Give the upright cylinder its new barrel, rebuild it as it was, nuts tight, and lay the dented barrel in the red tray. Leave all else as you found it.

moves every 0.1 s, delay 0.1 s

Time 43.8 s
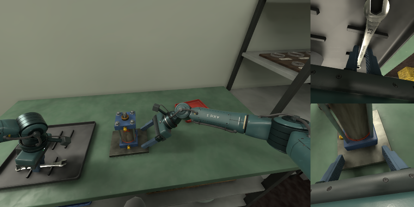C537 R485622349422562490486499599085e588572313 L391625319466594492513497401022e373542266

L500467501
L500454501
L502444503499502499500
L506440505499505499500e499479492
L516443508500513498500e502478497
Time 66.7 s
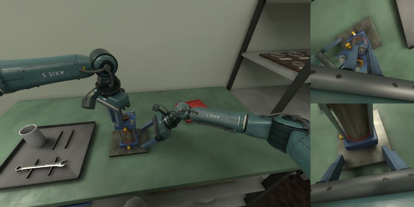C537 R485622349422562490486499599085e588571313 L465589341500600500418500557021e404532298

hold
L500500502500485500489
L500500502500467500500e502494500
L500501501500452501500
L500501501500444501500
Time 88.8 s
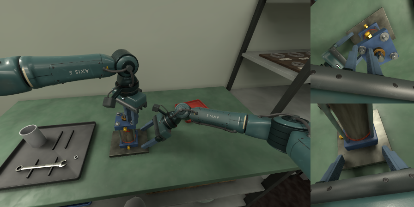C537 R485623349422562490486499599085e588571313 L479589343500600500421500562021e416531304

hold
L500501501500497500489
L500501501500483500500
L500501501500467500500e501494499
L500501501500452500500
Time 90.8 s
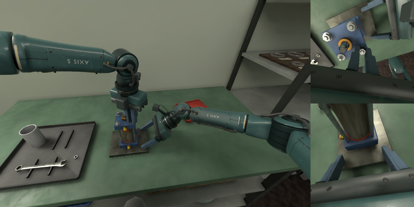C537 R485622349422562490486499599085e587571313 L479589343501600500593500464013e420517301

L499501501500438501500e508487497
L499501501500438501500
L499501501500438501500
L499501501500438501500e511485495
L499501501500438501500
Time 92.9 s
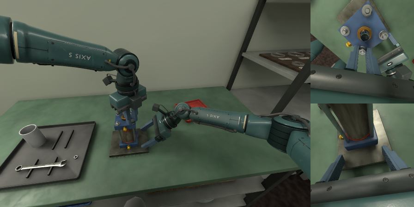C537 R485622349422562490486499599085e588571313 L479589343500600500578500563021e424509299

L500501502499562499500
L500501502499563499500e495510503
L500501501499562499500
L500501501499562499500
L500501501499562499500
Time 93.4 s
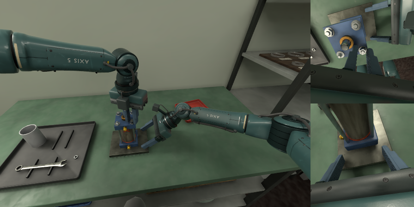C537 R485622349422562490486499599085e588571313 L479589343500600500590500457021e420516301

L500501501500561500500
L500501501500562500500
L500501501499562499500e497508502
L500501502499562499500
L500501502499562500500
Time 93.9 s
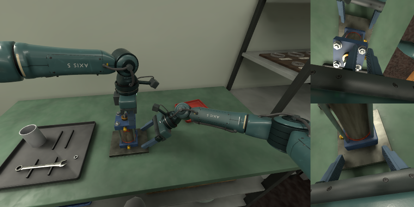C537 R485622349422562490486499599085e588571313 L479589343500600500500500400021e418522302

L500501501499562500500
L500501501499562499500
L500501501499562499500e497506500
L500501501499562500500
L500501502499562500500
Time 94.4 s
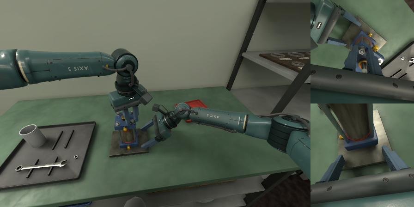C537 R485622349422562490486499599085e588571313 L479589343500600500410500457021e416526303

L500501502499561499500
L500501501499562499500
L500501501500559499500e500503501
L500501501500537500500
L500501501500515500500
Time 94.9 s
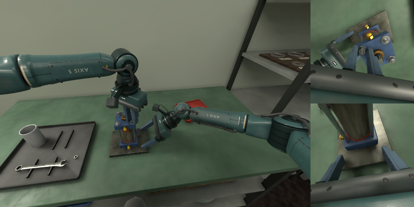C537 R485622349422562490486499599085e588571313 L479589343501600500418500558021e415530303

hold
L500501502
L500501502500496500489
L500501501500483500500
L500501501500467501500
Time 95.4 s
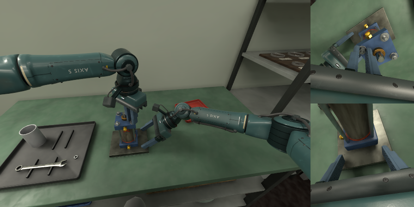C537 R485622349422562490486499599085e588571313 L479589343500600500419500559015e415530303

L499501501500451501500
L500501501500442500495
L500501501500439500500
L500501501500438500500e502489498
L500501501500438501500
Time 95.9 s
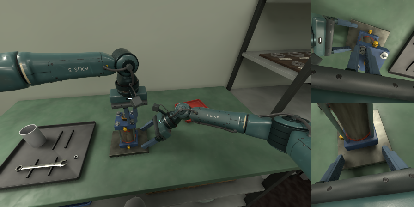C537 R485622349422562490486499599085e588571313 L479589343500600500405500469014e416528303

L500501501501438501500
L500501501501438501500
L500501501501437500500
L500501501500438500500
L500501501500438500500e503490498
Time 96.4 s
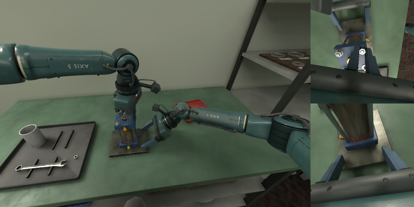C537 R485622349422562490486499599085e588571313 L479589343500600500487500401014e417523302

L500501501500438500500
L500501502501438501500
L500501502501438501500
L499501502501437501500e506487497
L499501502501437500500
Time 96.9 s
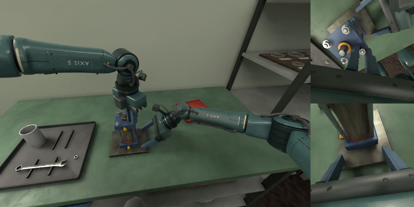C537 R485622349422562490486499599085e588571313 L479589343500600500583500445014e419519302

L499501502500437501500
L499501502500439501500
L499501502501438501500e508486496
L499501502501438501500
L499501501500438501500
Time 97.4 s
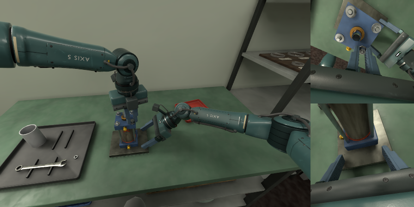C537 R485622349422562490486499599085e588571313 L479589343501600500586499552014e422512300

L499501501500438501500
L499501501500442501500e512485495
L498501501500463501500
L498501501500485501500
hold
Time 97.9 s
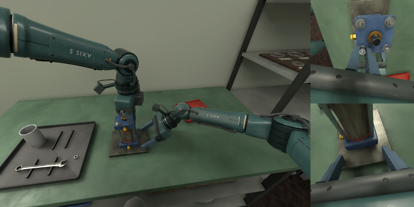C537 R485622349422562490486499599085e587571313 L479589343501600500516500599014e427505298

hold
L500501501500500500500
hold
hold
hold
L499501501499518500510
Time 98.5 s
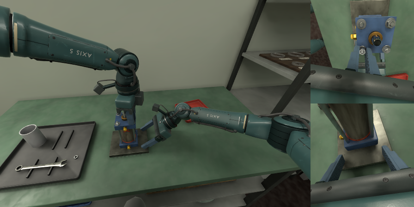C537 R485622349422562490486499599085e588571313 L479589343501600500513500599014e427505297

L499501501499535500506
L499501502499549500500
L500501502499557500500
L500501502499561499500
L500501501499563499500
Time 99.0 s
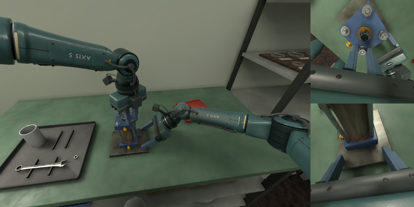C537 R485622349422562490486499599085e588571313 L479589343500600500577500563020e424510299

L500501501500562499500
L500501501500562499500e494509502
L500501501499563500500
L500501501499562500500
L500501502499562499500
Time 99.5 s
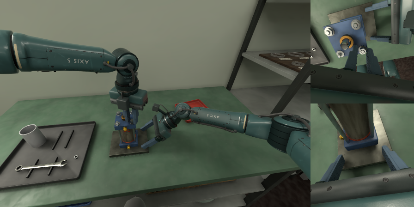C537 R485622349422562490486499599085e588571313 L479589343500600500595500467020e420516301

L500501502499562499500
L500501501499562500500
L500501501499562500500e498508502
L500501501499562499500
L500501502499562499500
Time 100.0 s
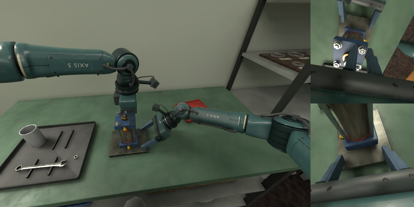C537 R485622349422562490486499599085e588571313 L479589343500600500501500400020e418522302

L500501502499562499500
L500501501499561499500e498506501
L500501501500562500500
L500501501500562500500
L500501501499563500500
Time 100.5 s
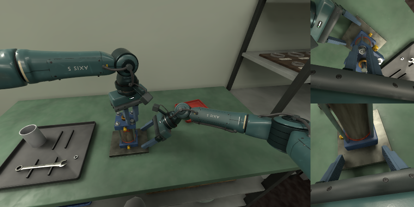C537 R485622349422562490486499599085e588571313 L479589343500600500411500455020e416526303

L500501502499563500500
L500501501499562500500e498505500
L500501502499557499500
L500501501499538500500
hold
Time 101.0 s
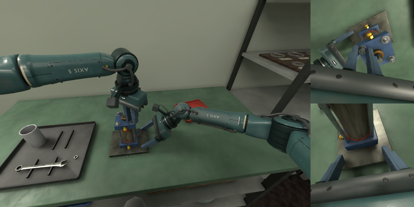C537 R485622349422562490486499599085e588571313 L479589343500600500418500557020e415530303

hold
hold
L500501502500484500489
L500501502500467500500
L500500501500452500500e501493499
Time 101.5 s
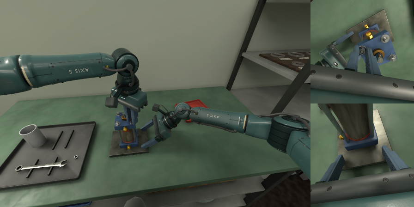C537 R485622349422562490486499599085e588571313 L479589343500600500413500549014e416530304

L499500501501443500500
L500500501501438501500
L500500501500438500500
L500501501500438500500e503491499
L500501501500438500500
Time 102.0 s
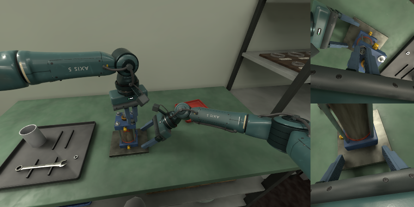C537 R485622349422562490486499599085e588571313 L479589343500600500409500459013e416527303

L500501501501437501500
L500501501501437501500
L500501501500438500500
L500501501500438500500e504489498
L500501501501439500500
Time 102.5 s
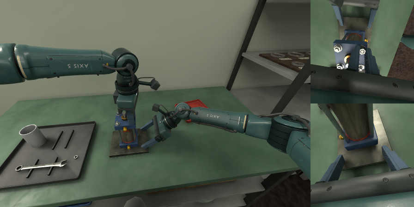C537 R485622349422562490486499599085e588571313 L479589343500600500508500400013e417523302

L500501502501438501500
L500501502500438501500
L500501502500437501500
L499501502501437501500e506487497
L499501502501438501500
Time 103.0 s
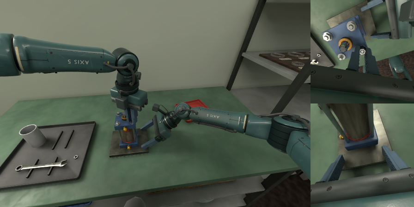C537 R485622349422562490486499599085e588571313 L479588343500600499593500465013e419518301

L499501502501438501500
L499501502501437501500
L499501502501438501500e509485495
L499501502500438501500
L498501502500438501500
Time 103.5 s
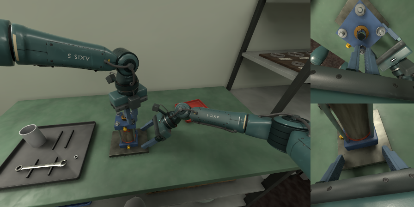C537 R485622349422562490486499599085e588571313 L479588343501600500573500568013e423511299

L498501502500442501500
L498501502500463501500
L498501502500485501500
hold
hold
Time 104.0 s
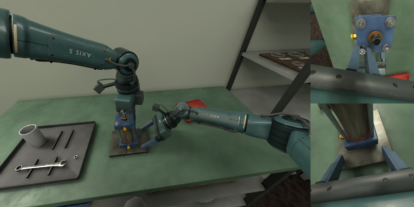C537 R485622349422562490486499599085e588571313 L479588343501600500514500599013e426506298

L498501501500517501510
L498501501500535500508
L499501501500550500500
L500501502499558500500
L500501502499561500500e493511504
